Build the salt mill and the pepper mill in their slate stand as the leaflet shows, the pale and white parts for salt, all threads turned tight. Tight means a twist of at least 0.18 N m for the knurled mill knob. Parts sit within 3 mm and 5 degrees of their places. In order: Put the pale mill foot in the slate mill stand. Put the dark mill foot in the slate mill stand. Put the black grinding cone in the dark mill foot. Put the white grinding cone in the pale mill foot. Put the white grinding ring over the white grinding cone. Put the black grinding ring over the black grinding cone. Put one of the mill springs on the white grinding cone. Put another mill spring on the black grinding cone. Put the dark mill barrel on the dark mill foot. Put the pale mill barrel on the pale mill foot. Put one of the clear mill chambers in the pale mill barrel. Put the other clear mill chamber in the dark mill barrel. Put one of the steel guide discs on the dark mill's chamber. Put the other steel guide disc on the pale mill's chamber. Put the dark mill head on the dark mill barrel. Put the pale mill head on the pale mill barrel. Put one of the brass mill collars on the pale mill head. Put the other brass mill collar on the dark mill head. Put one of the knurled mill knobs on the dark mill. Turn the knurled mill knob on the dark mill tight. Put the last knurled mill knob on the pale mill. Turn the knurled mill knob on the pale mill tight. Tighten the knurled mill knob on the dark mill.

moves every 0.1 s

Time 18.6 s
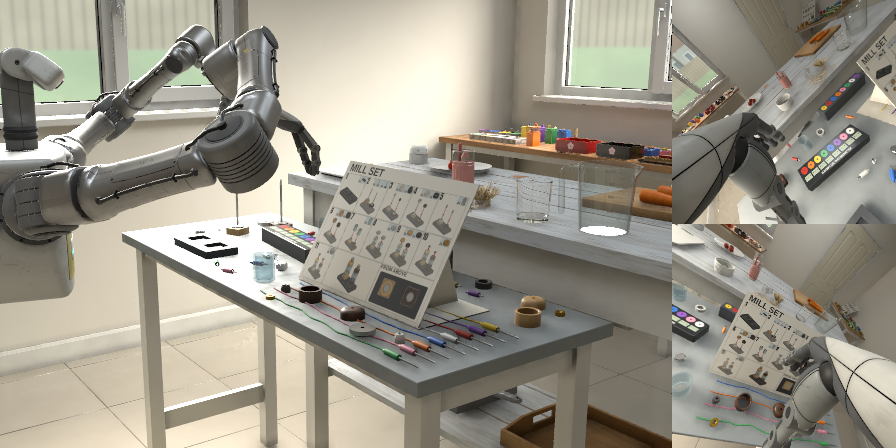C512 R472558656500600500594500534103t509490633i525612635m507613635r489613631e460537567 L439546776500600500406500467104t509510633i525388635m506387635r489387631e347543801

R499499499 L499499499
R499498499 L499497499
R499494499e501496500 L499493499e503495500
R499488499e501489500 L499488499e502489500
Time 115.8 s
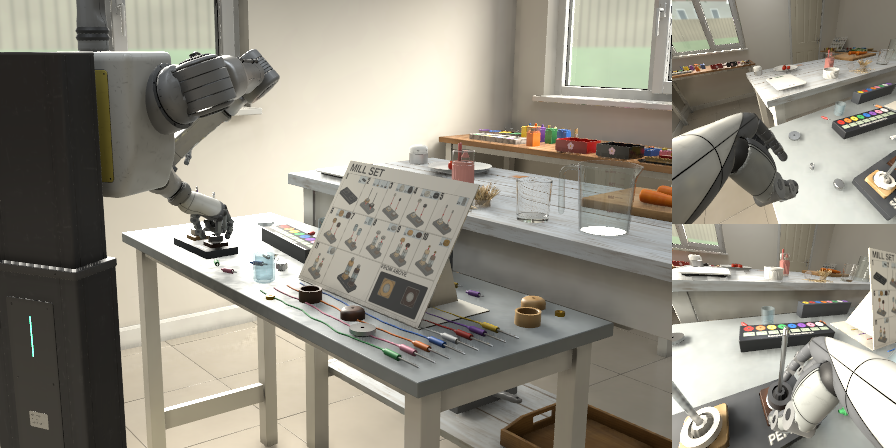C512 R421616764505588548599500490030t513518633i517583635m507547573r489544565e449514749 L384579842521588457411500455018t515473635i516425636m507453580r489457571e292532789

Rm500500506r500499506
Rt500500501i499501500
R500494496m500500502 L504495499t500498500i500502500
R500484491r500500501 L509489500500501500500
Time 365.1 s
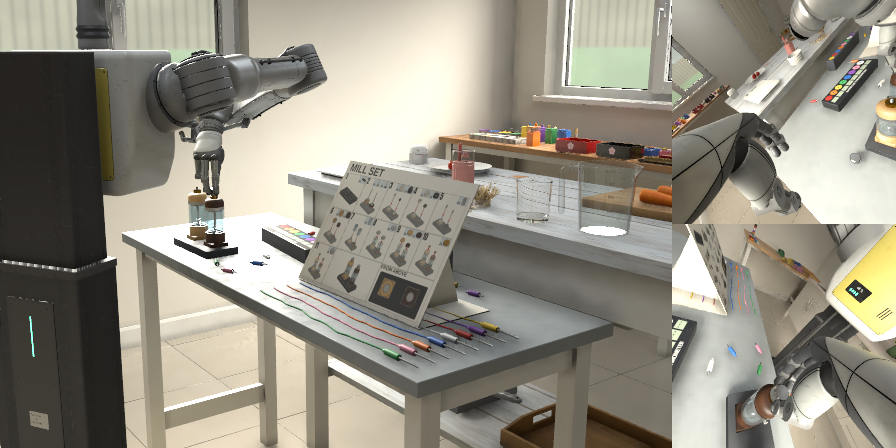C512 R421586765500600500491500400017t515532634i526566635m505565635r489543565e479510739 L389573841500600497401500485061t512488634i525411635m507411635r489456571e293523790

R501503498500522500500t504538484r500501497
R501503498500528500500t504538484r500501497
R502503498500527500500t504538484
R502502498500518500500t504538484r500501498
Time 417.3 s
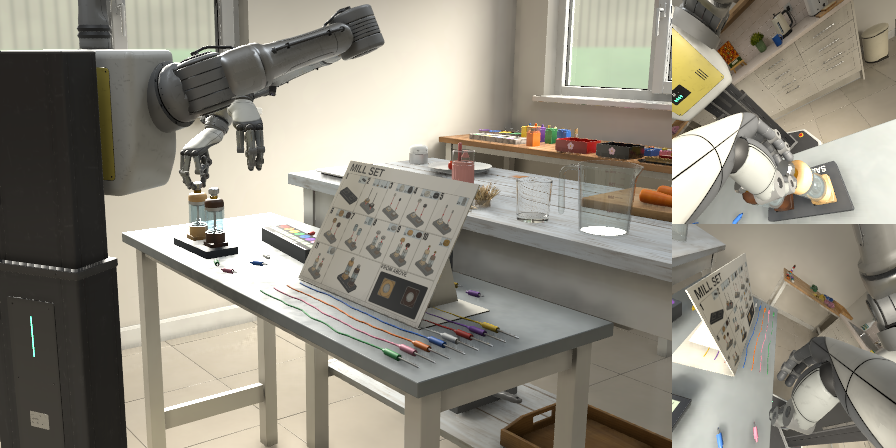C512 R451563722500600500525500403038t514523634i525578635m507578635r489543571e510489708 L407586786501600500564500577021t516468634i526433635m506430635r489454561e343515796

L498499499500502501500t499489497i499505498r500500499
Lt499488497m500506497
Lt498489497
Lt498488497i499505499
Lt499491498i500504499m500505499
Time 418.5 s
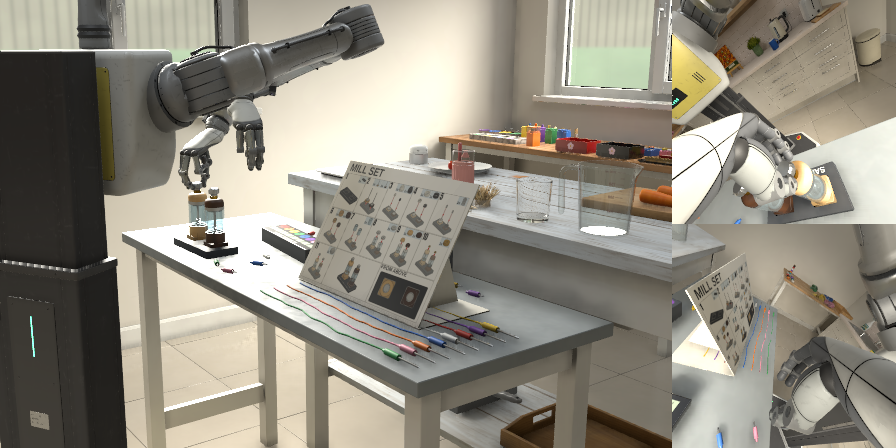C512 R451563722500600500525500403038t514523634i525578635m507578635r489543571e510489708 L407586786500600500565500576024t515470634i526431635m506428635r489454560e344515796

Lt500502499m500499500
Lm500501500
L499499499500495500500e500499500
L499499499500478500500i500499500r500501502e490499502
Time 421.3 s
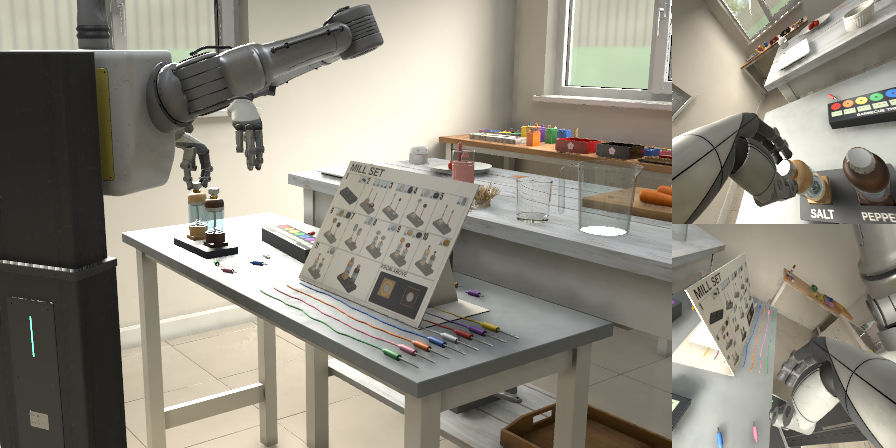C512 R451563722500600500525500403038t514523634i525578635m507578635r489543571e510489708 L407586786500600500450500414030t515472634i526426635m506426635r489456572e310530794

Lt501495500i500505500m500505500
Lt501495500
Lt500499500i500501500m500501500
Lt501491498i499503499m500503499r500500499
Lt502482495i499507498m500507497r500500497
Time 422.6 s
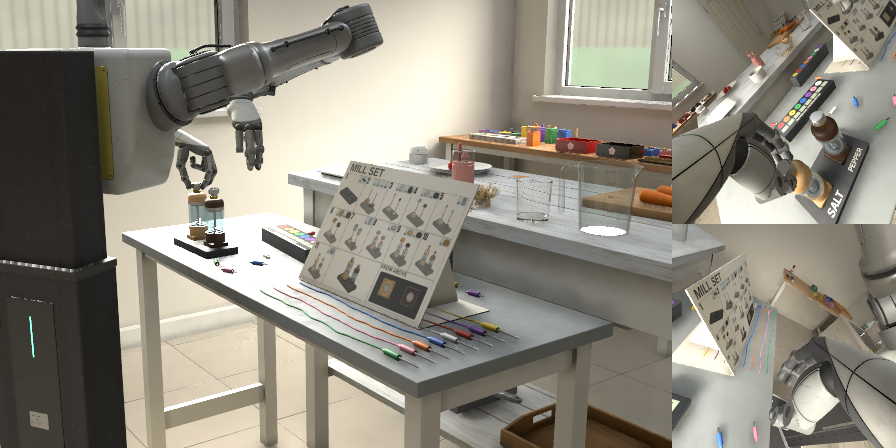C512 R451563722500600500525500403038t514523634i525578635m507578635r489543571e510489708 L406586785499600500401499486020t516467634i526432635m507430635r489456564e297513792

L501498500499539499500t500486496
L501498501500535500500t500487496m500507498r500499498e520483504
L501499500500539500500t500488497e517517507
L500499498499546500500t500489497i499504499m500506498r500498499
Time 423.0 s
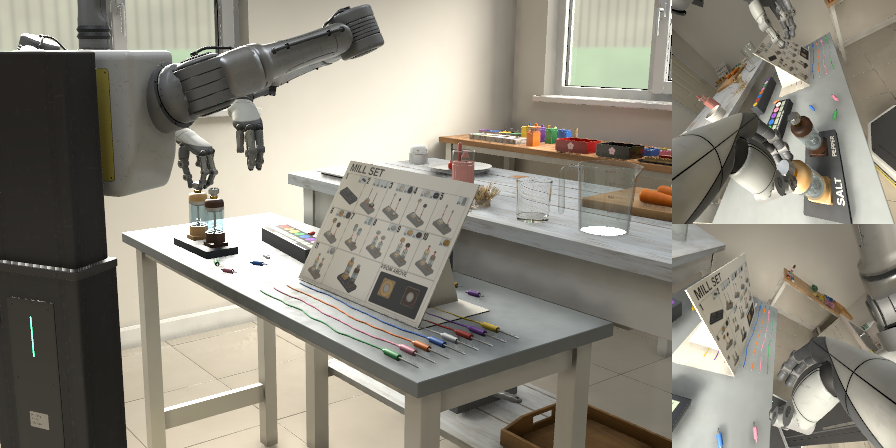C512 R451563722500600500525500403038t514523634i525578635m507578635r489543571e510489708 L407586786499600501409499541020t516467634i526432635m507429635r489455561e304504793

L500498497499550500500t500490497
L501498497499551501500t500490497
L501498497499551501500t500490498i500503499e547517507
L501499497500551501500t500490498
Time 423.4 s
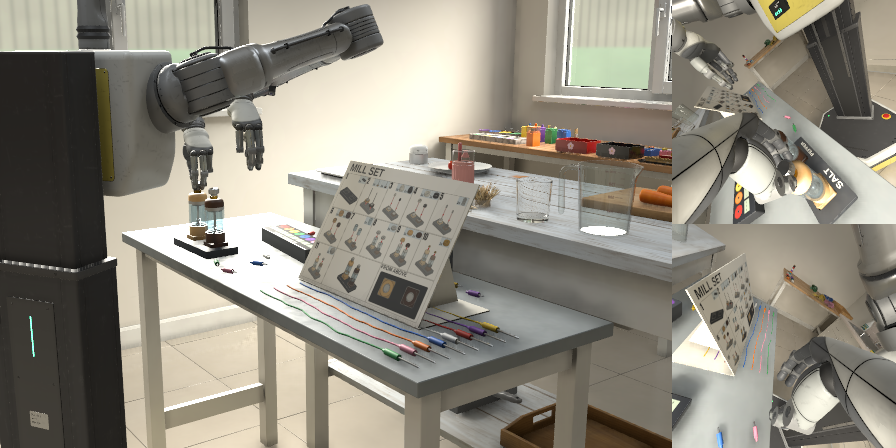C512 R451563722500600500525500403038t514523634i525578635m507578635r489543571e510489708 L406586786501600500466500594021t516468634i525432635m507430635r489453560e318514796

L501498498500552501500t500490497i500504499e552507502
L500499498500552501500t500490497e552499500
L500499498500552501500t500491498i499503499m500505498
L500498498501550501500t500491498e541499496
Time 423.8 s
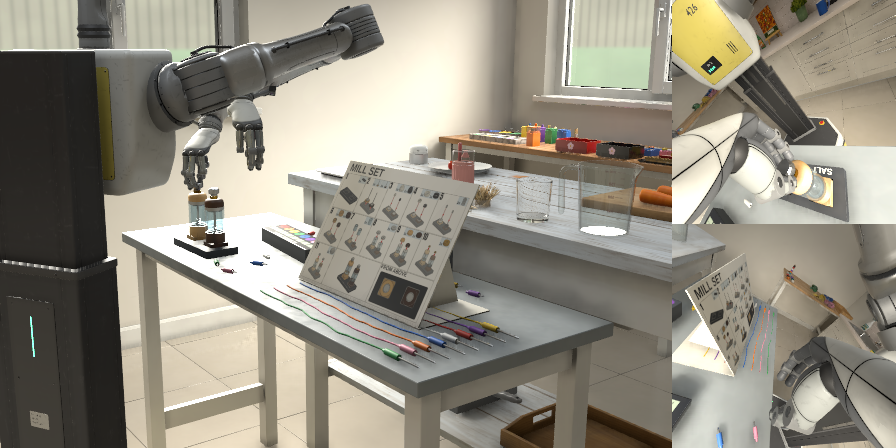C512 R451563722500600500525500403038t514523634i525578635m507578635r489543571e510489708 L407586786501600500539500592021t516467634i526432635m507429635r489453560e337515797

L500498499501535501500t500491498
L499498499500515501500t500490497
Lt500492498
Lt499493498i500502499m500504498r500501500
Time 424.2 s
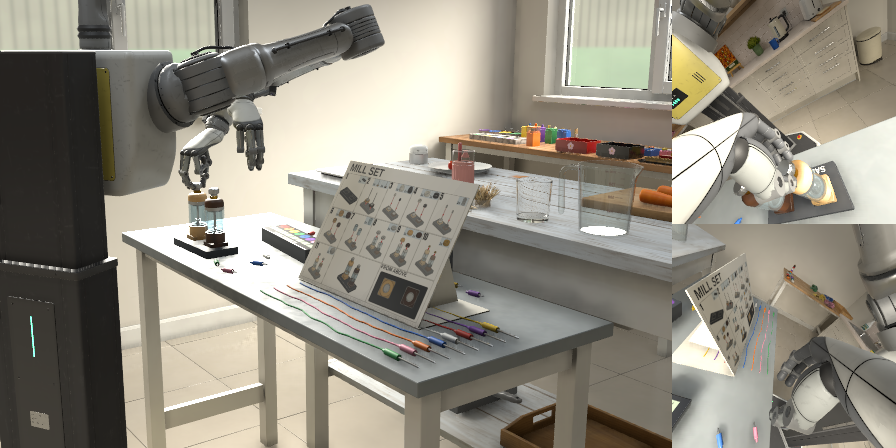C512 R451563722500600500525500403038t514523634i525578635m507578635r489543571e510489708 L407586786500600500565500576021t516467634i526431635m507429635r489453560e343515796

L499499498t499493498i500503499m500505498r500501501
Lt499492498
Lt500495499i500502500m500503499
Lt500499500i499500500m500501500r500499499
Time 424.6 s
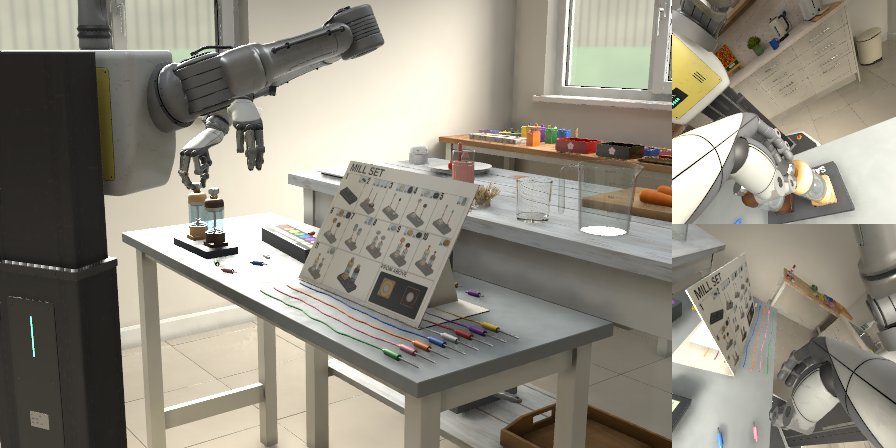C512 R451563722500600500525500403038t514523634i525578635m507578635r489543571e510489708 L407586786500600500565500576021t516468634i526432635m507429635r489454561e343515796

Lt500501500i500499500m500499500
hold
Lt500501500i500499500m500499500
Li500498500m500498500
Lt500502500i500497500m500497500
Lt500502500m500498500
Lt500502499m500500499
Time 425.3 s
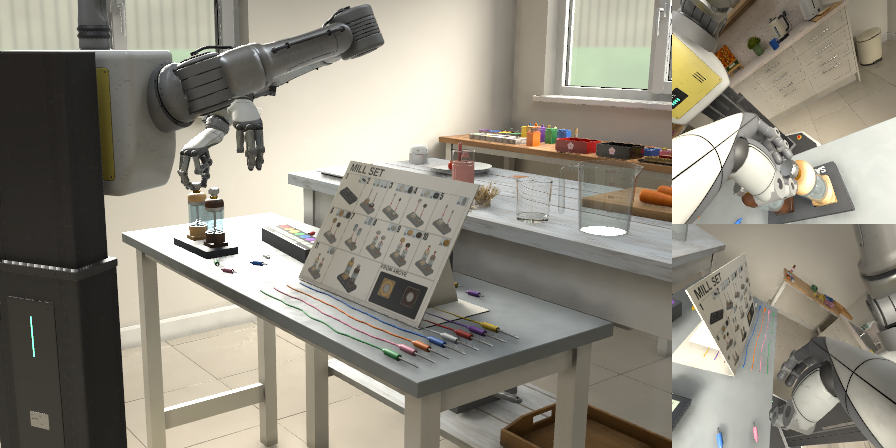C512 R451563722500600500525500403038t514523634i525578635m507578635r489543571e510489708 L407586786500600500565500576028t515471634i526428635m507426635r489453560e343515796

Lm500501500
L499499499500493500500t500501500i500499500r500502503
L499499500501474500500r500503507e486500502
L499499500501457500500r500503507
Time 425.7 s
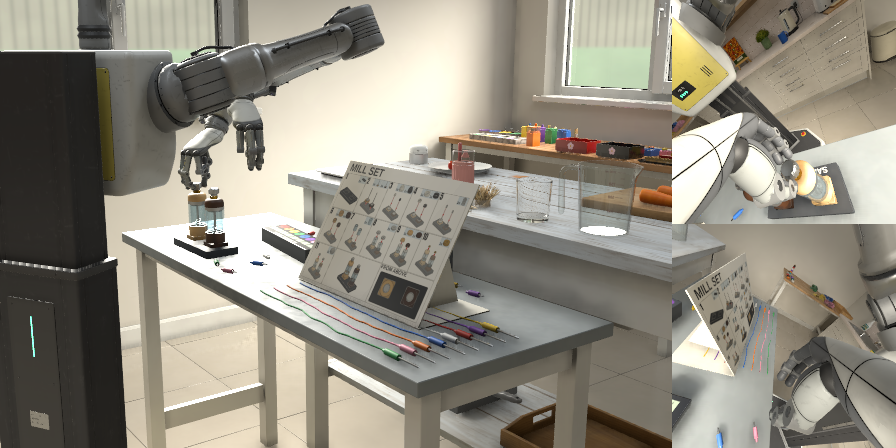C512 R451563722500600500525500403038t514523634i525578635m507578635r489543571e510489708 L407586785500600500558500581030t515473634i526427635m507426635r489454562e341514796

Re499501501 L498499500500450500500r500501506e464498503
L498499500499449499500i500499500r500500504
L498499500500449499500r500500503e455493499
L498499499500449499500m500499500
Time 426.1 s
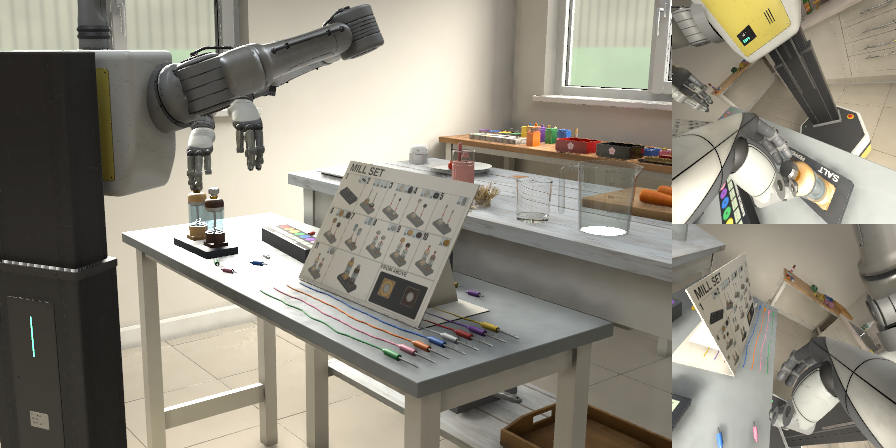C512 R451563722500600500525500403038t514523634i525578635m507578635r489543571e510489707 L407586786499600501482499598031t515473634i526426635m507426635r489456570e324512797

L499499499500449499500r500500501e457488495
L499499499500450499500
L499499500500451499500e470476492
L499499500500454499500
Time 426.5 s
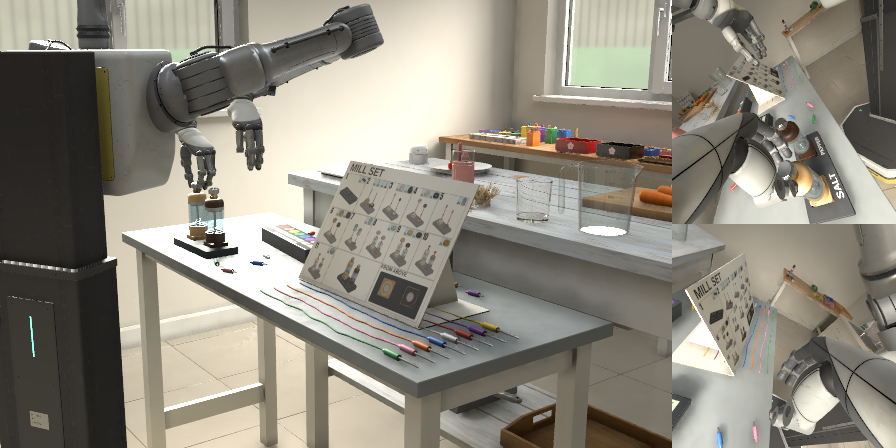C512 R451563722500600500525500403038t514523634i525578635m507578635r489543571e510489708 L407586786498600500421498561031t515473634i526426635m507425635r489456571e308504794

L500498499501459498500
L500499496500464498500e479503495
L500499495500466499500e473539498
L499500497500459499500e475558498
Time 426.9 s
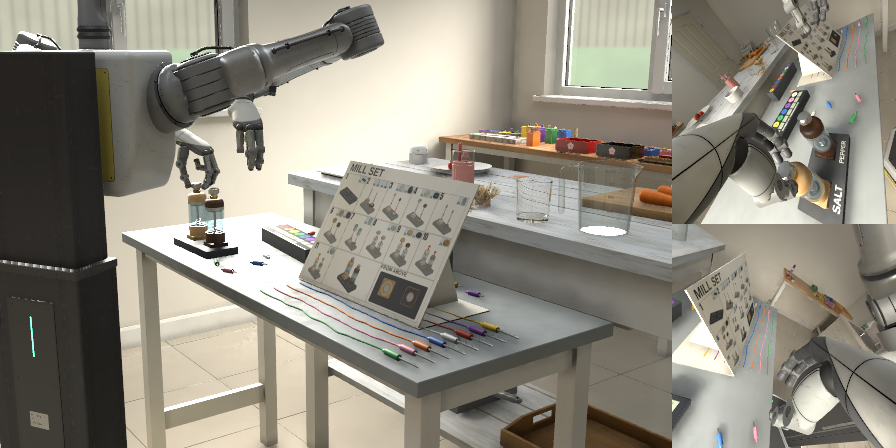C512 R451563722500600500525500403038t514523634i525578635m507578635r489543571e510489708 L407586785498600499401498511031t515473634i526426635m507425635r489456571e300505792

L499499500501452499500
L500499500502449499500
L501498499502449499500
L502499499501449499500
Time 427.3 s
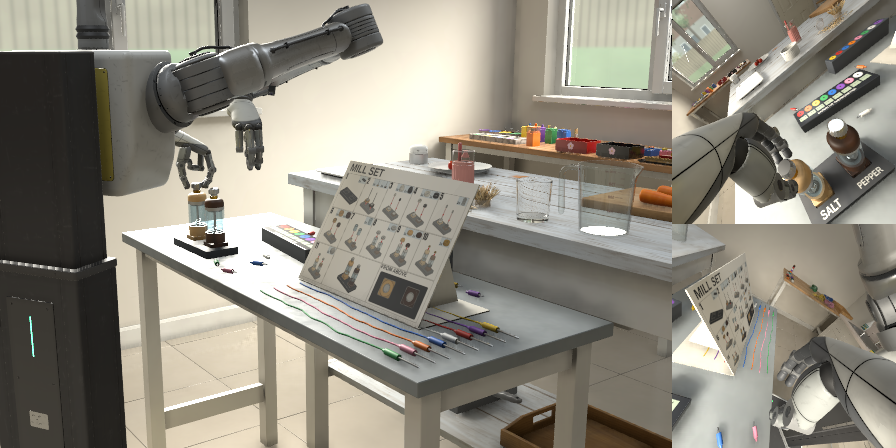C512 R451563722500600500525500403038t514523634i525578635m507578635r489543571e510489708 L406586786499600499418499443031t515473634i526426635m507425635r489456571e299524792

L501499499501454500500
L500499499502472500500
L500500499502489501500
hold
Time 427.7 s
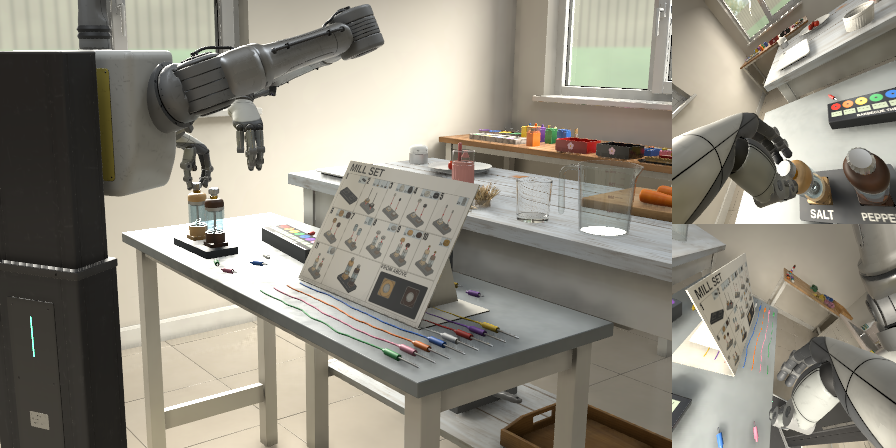C512 R451563722500600500525500403038t514523634i525578635m507578635r489543571e510489708 L407586786500600500450500413031t515473634i526426635m507425635r489456571e309531794

hold
hold
Lt500498500i500502500m500502500
Lt501495500i500504500m500505500
Li500504500
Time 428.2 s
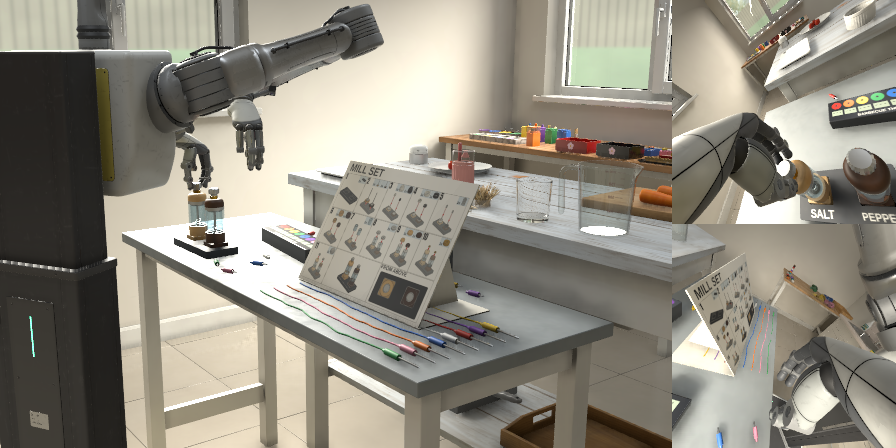C512 R451563722500600500525500403038t514523634i525578635m507578635r489543571e510489708 L407586786500600500450500413027t515471634i526428635m507428635r489456571e310531794

Lt500499500i500502500m500501500
Lt501491497i499504499m500504498r500500499
Lt502482495i498507498m500508497r500500497
L499499499500505500500t501488497i499504499m500506498
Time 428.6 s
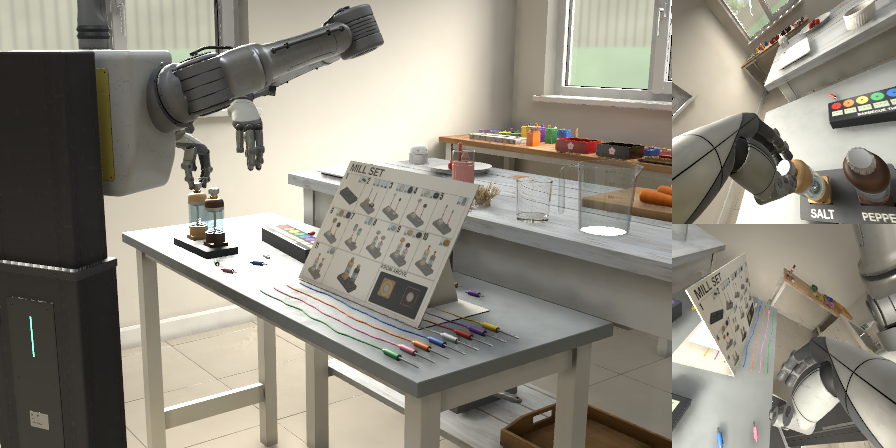C512 R451563722500600500525500403038t514523634i525578635m507578635r489543571e510489708 L407586786500600500450500414021t516467633i525431635m507430635r489456569e310531794

L499499499500523500500t501488497i499506499m500507498r500500497e477487497
L499499499499541500500t501486496i499507498m500508497r500500497
L499499499499549500500t501484495i499508498m500509497r500500497
L499499499500550499500t501482494i499508497m500509496r500500497e475469494
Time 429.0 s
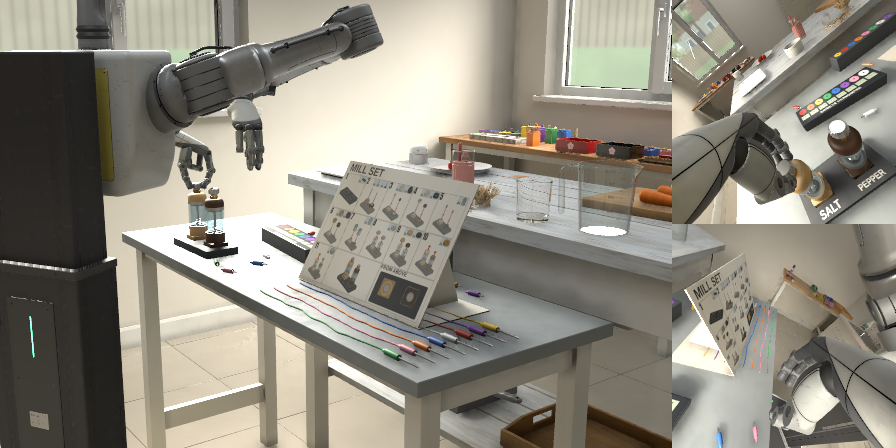C512 R451563722500600500525500403038t514523634i525578635m507578635r489543571e510489708 L406586785498600500415498447020t516467634i525431635m507430635r489456566e299524792

Re501504501 L500499499500550499500t501480493i499509497m499511496r500499497
L500499499499549499500t501480493r500499497
L501499499499544499500t501481494r500499497
L501498500499538499500t501481494r500499498
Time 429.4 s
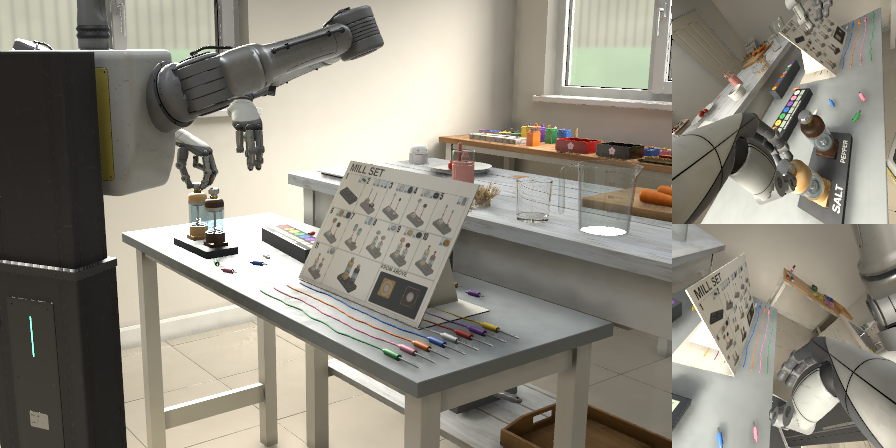C512 R451563722500600500525500403038t514523634i525578635m507578635r489543571e510490708 L406587786499600501402499520019t516466633i526432634m506431635r489455561e299506792

L500498501500537500500t501481494r500499499e528474504
L501498499500540500500t500482494r500499499
L502498497499544500500t500482495m501510497
L501498497499547500500t500483495i499508498e532527510
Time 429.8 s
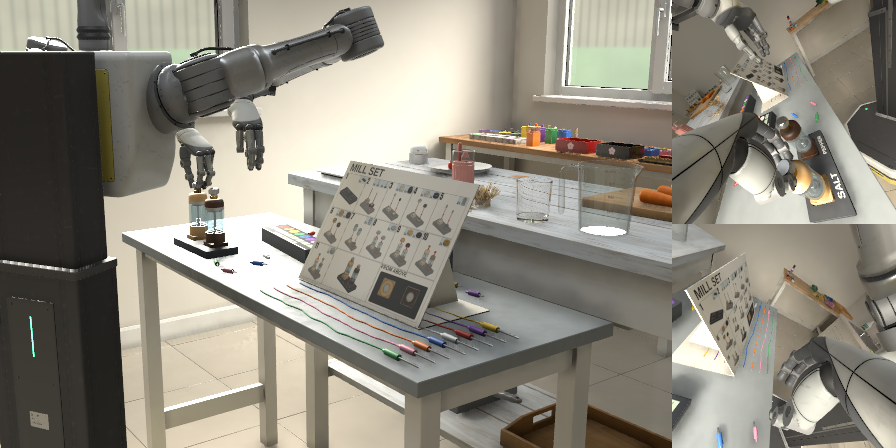C512 R451563722500600500525500403038t514523634i525578635m507578635r489543571e510490707 L406586786500600501430500571019t516466634i526432634m507430635r489454560e308504794

L500498498499550501500t500483495i499507498
L501498497499551501500t500484495m500509496e547517507
L501498497499552501500t500486496i498506499m499508497
L501498498500551501500t499487496i498505499
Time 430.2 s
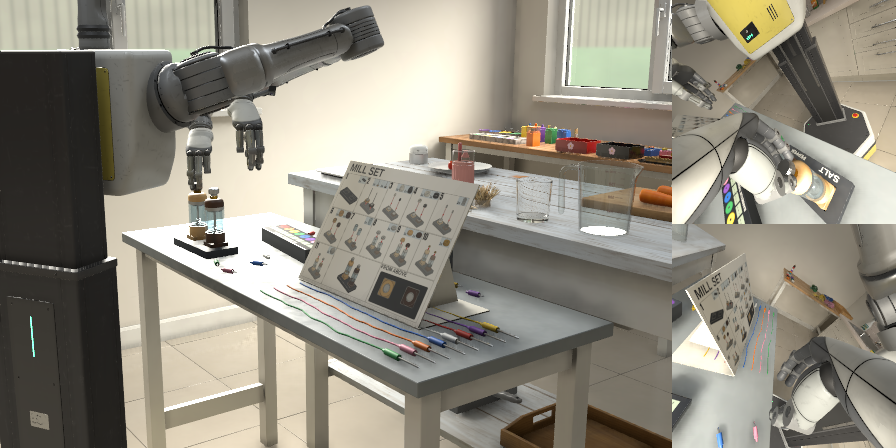C512 R451563722500600500525500403038t514523634i525578635m507578635r489543571e510490708 L406586786501600500495500600020t516467634i526432635m506430635r489454560e325512797

L500499498500551501500t499488497e548506499
L500499498500552501500t499489497i499505498m500507497
L500498498500550501500t499490497
L501498498500533501500t499490497i500504499m501506498e526502496
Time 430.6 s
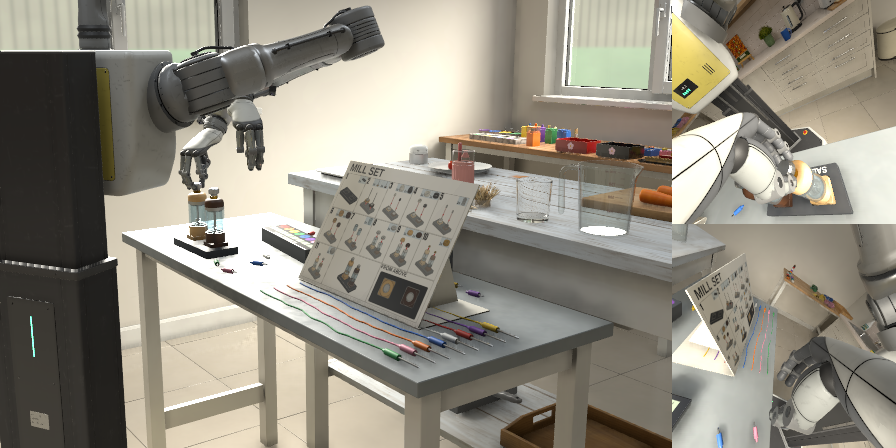C512 R451563722500600500525500403038t514523634i525578635m507578635r489543571e510490708 L407586786501600499561500579020t516467634i525432635m506430635r489454560e341514796

Lt499489497
L499499499501503500500t499487496i499505498m500507497
Lt499487496i499505498
Lt499488497
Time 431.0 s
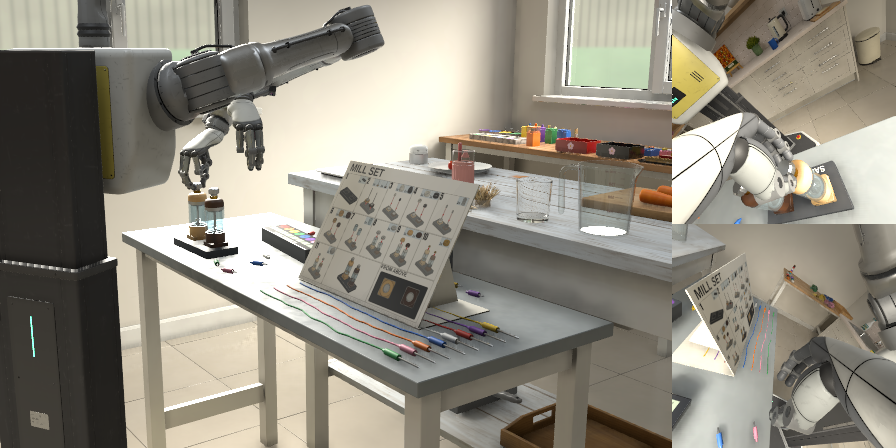C512 R451563722500600500525500403038t514523634i525578635m507578635r489543571e510490708 L407586786501600500565500576020t516467634i526432635m506430635r489454560e344513796

Lt499486496i499505499m500508497
Lt499488497m500507498
Lt500496499i500502499m500503499
Lt500501500i500500499m500499500
Li500499500
Li500499500m500499500
Lt500501500i500499500m500499500
Lt500502500i500497500m500497500
hold
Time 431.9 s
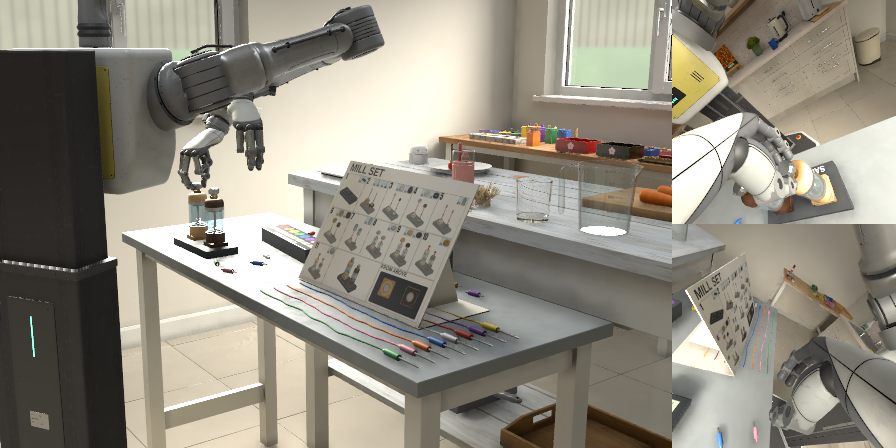C512 R451563722500600500525500403038t514523634i525578635m507578635r489543571e510490708 L407586786500600500565500576025t515470634i526430635m506428635r489454560e344513796

hold
Li500501500
L499499499500498500500i500501500
L499499499500481500500m500501500
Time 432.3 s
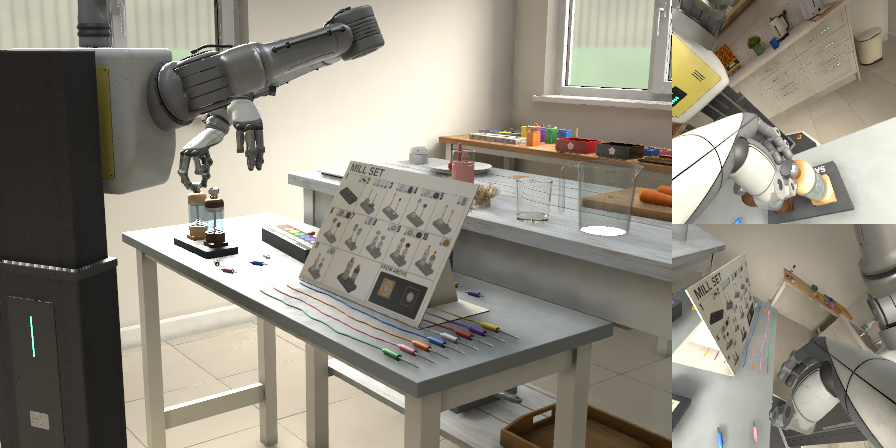C512 R451563722500600500525500403038t514523634i525578635m507578635r489543571e510490708 L407586786500600500562500578028t515471634i526429635m506426636r489454560e344513796

L499499499500462500500e478500503
L498499500500452500500
L498499500500449500500e461497502
L498499499500448499500
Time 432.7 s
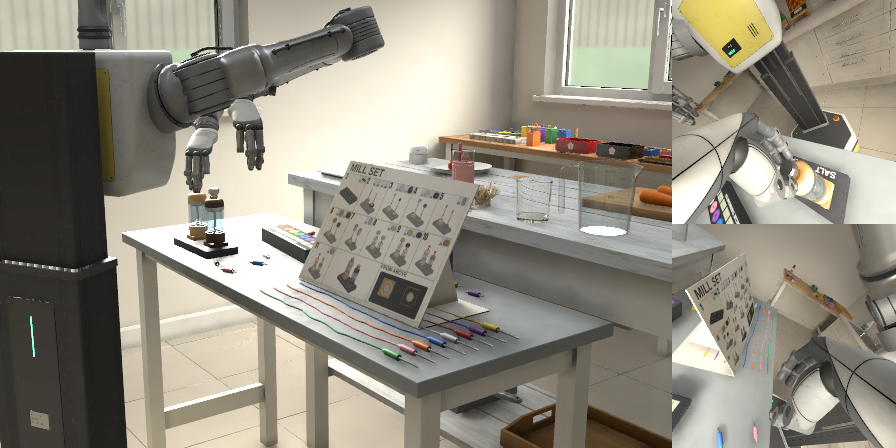C512 R451563722500600500525500403038t514523634i525578635m507578635r489543571e510490707 L407586786499600501498499600028t515471634i526429635m506427635r489454560e331512797

L498499499500449499500e454493498
L499499499500449499500t500499499
L499499499500449499500e461484494
L499499499500451498500
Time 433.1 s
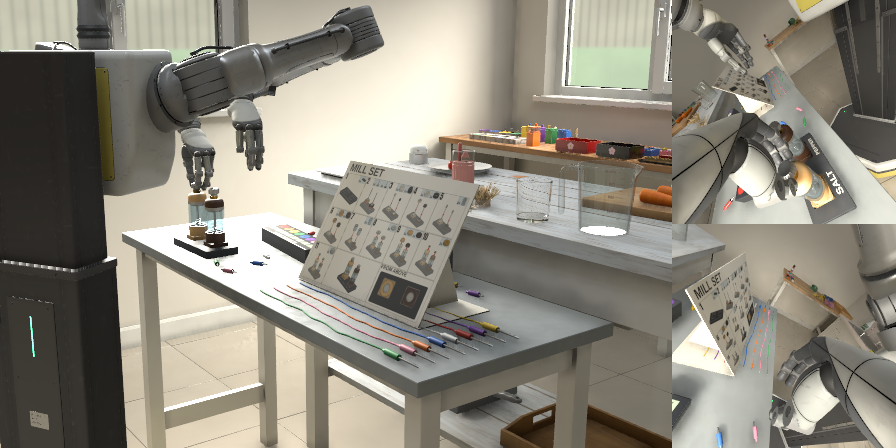C512 R451563722500600500525500403038t514523634i525578635m507578635r489543571e510490708 L407586786498600501432498573027t515471633i526429635m506427635r489454560e313507795

L499498500500454498500t500499500e474471491
L500498499500458499500
L500498498500464499500i500499500r500501502
L500499496500469498500t500501501m500499500r500502505e480513497
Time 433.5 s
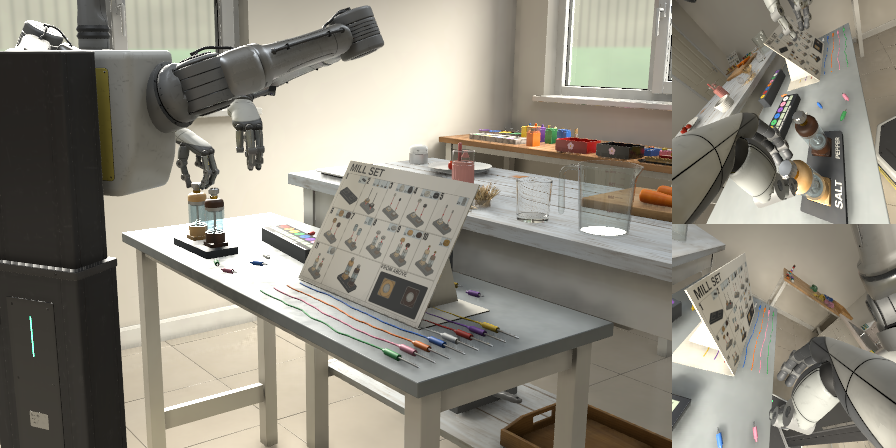C512 R451563722500600500525500403038t514523634i525578635m507578635r489543571e510490708 L407586786498600500403498524027t515471634i526428635m506427635r489454561e306495792

L500500496500467499500r500502505e471549500
L499500498500459499500t500501500i500499500e475563499
L499499500501452499500r500500501
L500499500502449499500r500500502
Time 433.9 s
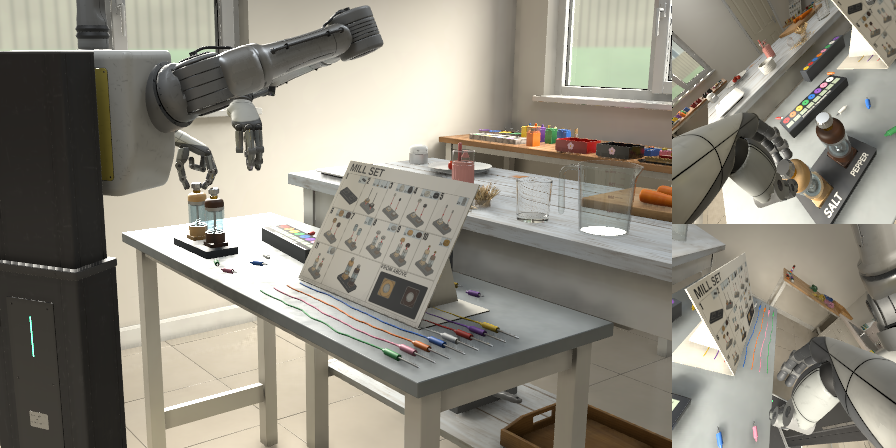C512 R451563722500600500525500403038t514523634i525578635m507578635r489543571e510490708 L406586786498600499407498465030t515472634i526427635m506426636r489456565e297516792

L502498499502448499500i499499501r500500504
L502499498501449499500r500501504e533527508
L501499499501457499500r500500503
L500499499501475500500r500500502
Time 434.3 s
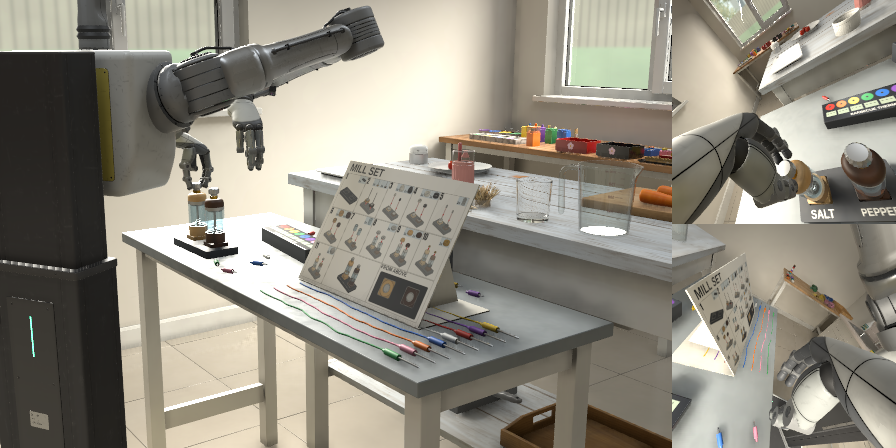C512 R451563722500600500525500403038t514523634i525578635m507578635r489543571e510490708 L407586786501600499448500415030t515472634i525426636m506426636r489456570e307528794

hold
L499500499501499501500
hold
L500499499
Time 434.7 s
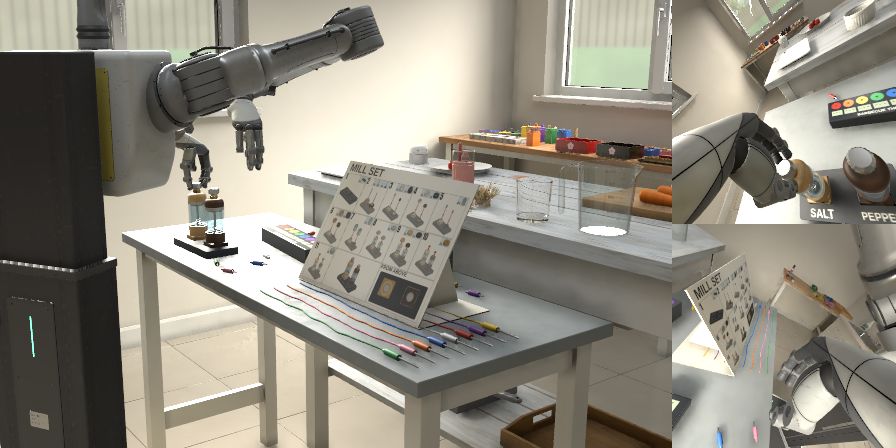C512 R451563722500600500525500403038t514523634i525578635m507578635r489543571e510490708 L407586786500600500450500413030t515472634i525426636m506426636r489456571e310529794

Lt500499501i500504500m500503500
Lt501496501i500506500m500505500
Lm500505500
Lt500497499m500502499
Lt501492497i500504498m500504498r500500499
Lt501486496i499507498m500506497r500500497
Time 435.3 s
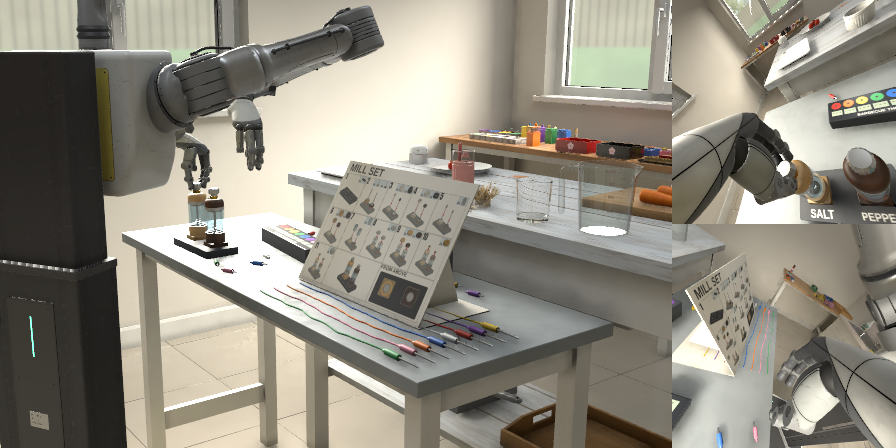C512 R451563722500600500525500403038t514523634i525578635m507578635r489543571e510490708 L407586786500600500450500413022t515469634i526432635m506430635r489456571e310529794

L499499499500508500500t501486496i499507498m500507498
L500499499500527500500t501482494i499509497m500509496r500500497
L499499499500543500500t501482495m500508497r500500497e466480493
L498499499500549500500t501483495m500508497r500500497
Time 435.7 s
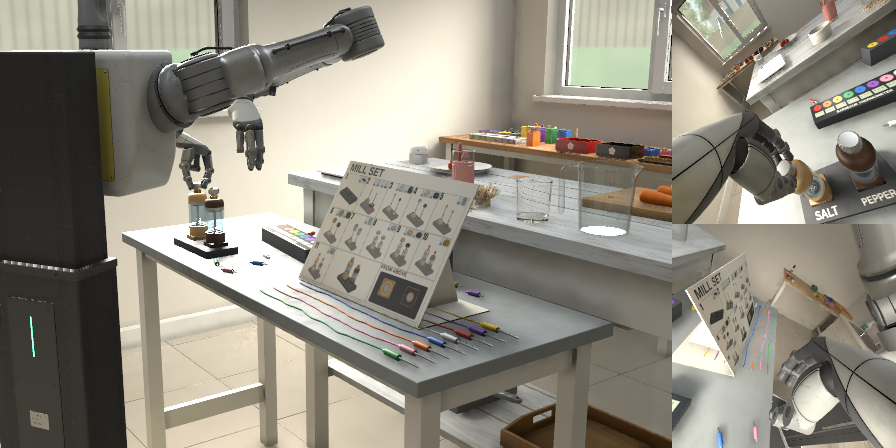C512 R451563722500600500525500403038t514523634i525578635m507578635r489543571e510490708 L407586786499600500424499435019t516467633i526433635m507431635r489456567e302524793

L499499499499550499500t501483495r500499497
L500499499499550499500t501484495r500499497
L500498499499548499500t501484496i498508498r500499497e509450500
L500498500499541499500t501485496r500499497e524445502
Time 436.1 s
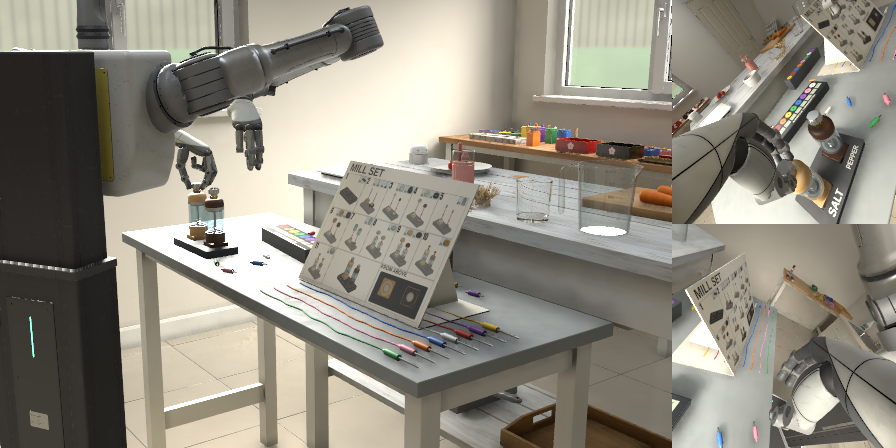C512 R451563722500600500525500403038t514523634i525578635m507578635r489543571e510490708 L406587785499600500400499493019t516467634i526433635m507431635r489455563e298509792

L500498501500535499500t501485496
L501498501500534500500t501486496i498507498m500507498r500499499e519495505
L501499499500539500500t501487496m500506498
L500499497499546500500t500488497i499506498
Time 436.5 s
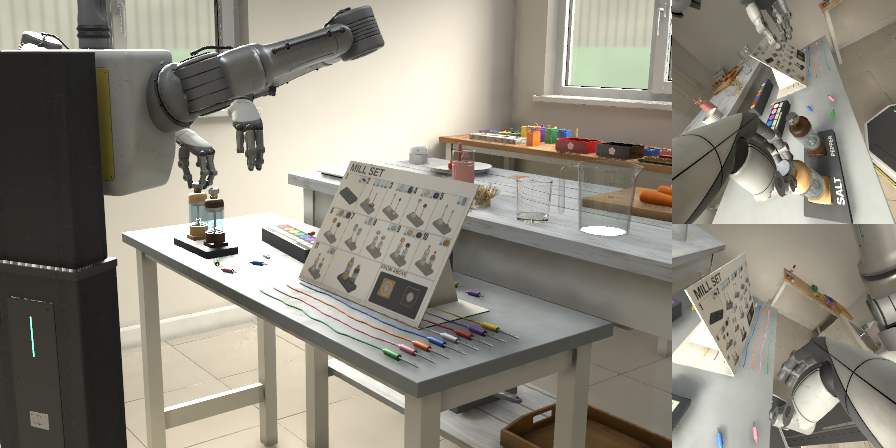C512 R451563722500600500525500403038t514523634i525578635m507578635r489543571e510490708 L407587786500600501414499551020t516468634i525432635m507431635r489454561e306503793

L500498498499550500500t500489497m500505498
L501498497499551501500t500489497
L501498497499551501500t500489497e546517506
L501498497500551501500t500489497
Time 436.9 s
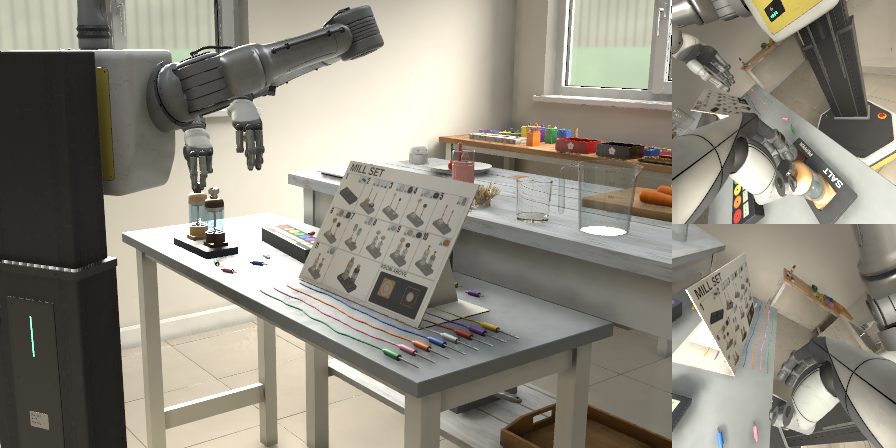C512 R451563722500600500525500403038t514523634i525578635m507578635r489543571e510490708 L406586786501600500470500595020t516468634i526432635m507431635r489454561e320513796

L501498498500552501500t500489497e551508501
L500498498500552501500t500489497e550502499
L500498498500552501500t500489497e548497497
L500498498501548501500t500489497
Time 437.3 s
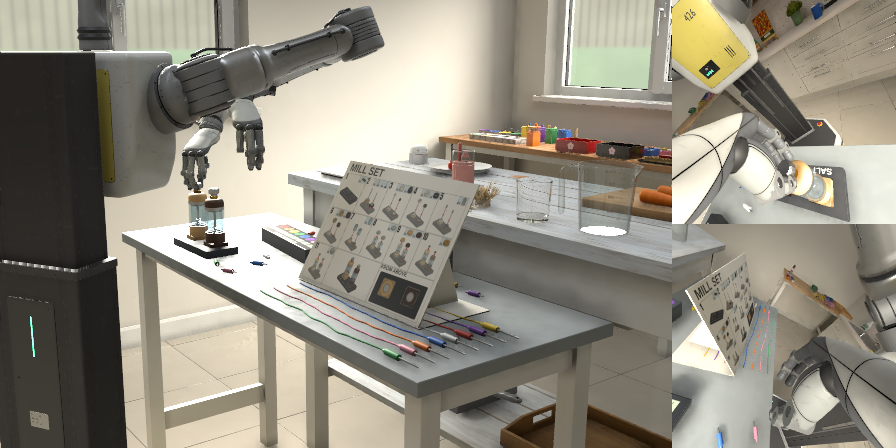C512 R451563722500600500525500403038t514523634i525578635m507578635r489543571e510490707 L407586786501600500542500591020t516468634i526432635m507431635r489454561e338514796

L500498498501531501500t500489497
Lt500489497
Lt500489497
Lt500489497
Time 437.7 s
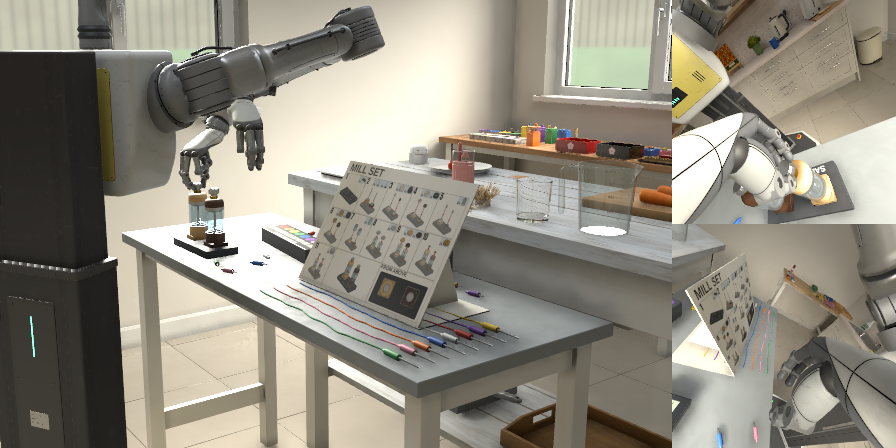C512 R451563722500600500525500403038t514523634i525578635m507578635r489543571e510490708 L407586786500600500565500576020t516468634i526433635m506431635r489454561e344514796

Lt500489497
L499498499500501500500t500489497
Lt500494499i499503499m500503499
Lt500501500i500501500m500501500
Li500499500m500499500
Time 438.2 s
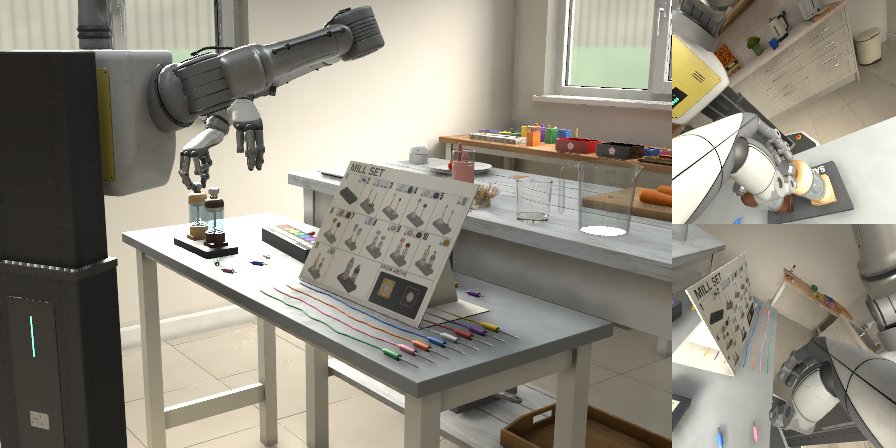C512 R451563722500600500525500403038t514523634i525578635m507578635r489543571e510490708 L407586786500600500565500576021t515469634i526432635m506431635r489454561e344514796

hold
Lt500500499i500499500m500499500
Li500499500m500499500
Lt500502500i500497500m500497500
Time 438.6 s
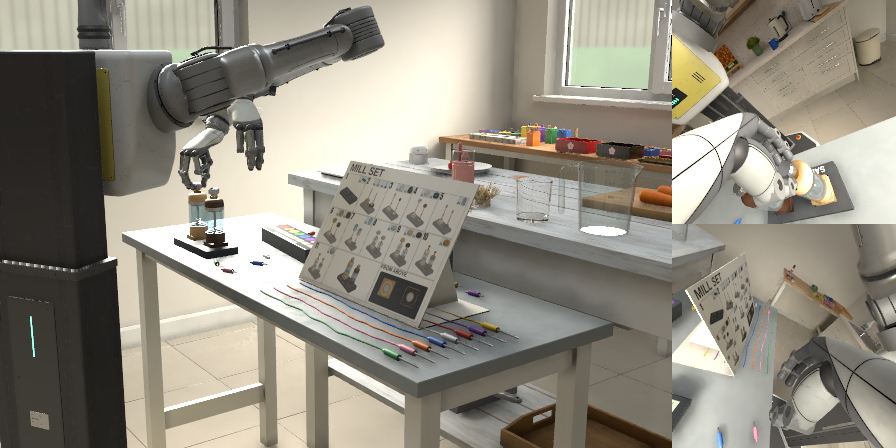C512 R451563722500600500525500403038t514523634i525578635m507578635r489543571e510490708 L407586786500600500565500576025t515470633i526430635m506429635r489454561e344514796

Lt500502500
Lt500502501
Lt500501500
L499500499500488500500i500499500r500502505e497500501
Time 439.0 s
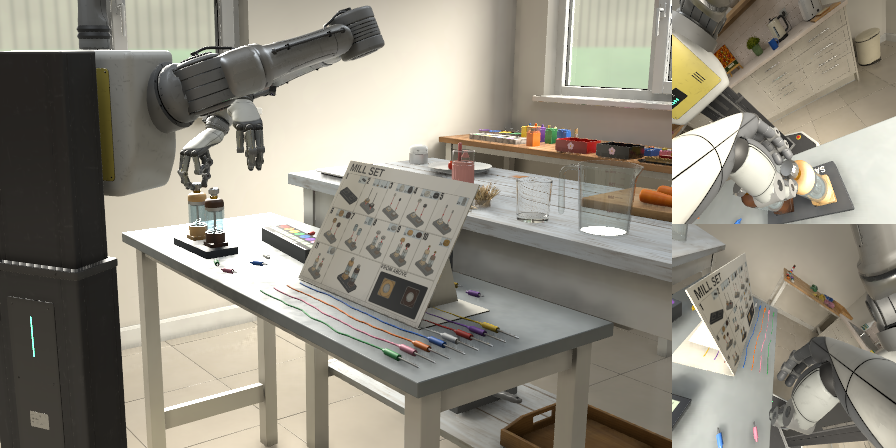C512 R451563722500600500525500403038t514523634i525578635m507578635r489543571e510490708 L407586785500600500564500577029t515473634i526428635m506426635r489454561e344514796

L499500499500466500500i500498500r500501506
L499499500500450500500r500501506e466498503
L498499500500444499500r500501506
L498499500500444499500e454495501
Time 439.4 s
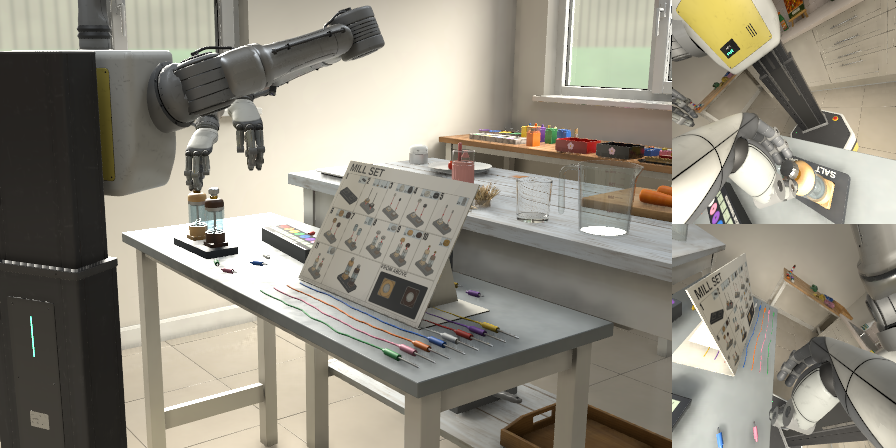C512 R451563722500600500525500403038t514523634i525578635m507578635r489543571e510490708 L407586786499600501499499600030t515473634i526426635m506426635r489456569e331512797

L498499499500444499500
L499498499499456499500t500500501e463491497
L499498499499477499500
L500499500500493499500
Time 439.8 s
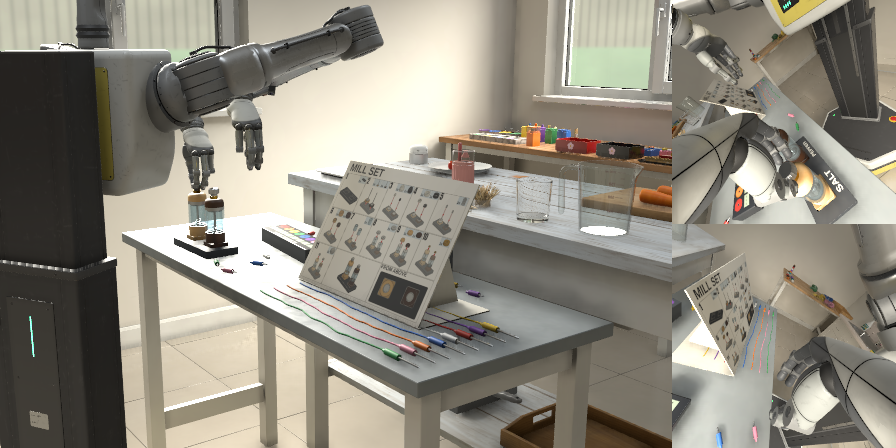C512 R451563722500600500525500403038t514523634i525578635m507578635r489543571e510490708 L407586786499600500451500587031t515473635i526426635m506426635r489456571e317508796

hold
hold
hold
L499499498
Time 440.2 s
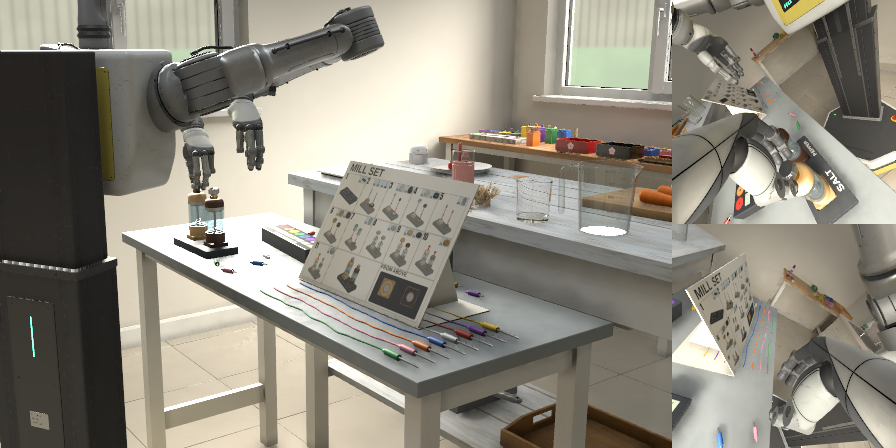C512 R451563722500600500525500403038t514523634i525578635m507578635r489543571e510490708 L407586786500600500451500587031t515473635i526426635m506426635r489456571e316508796

L499499499
L499498500
L499498500
hold
L499499499t501496500i500501500m501502500r500500501
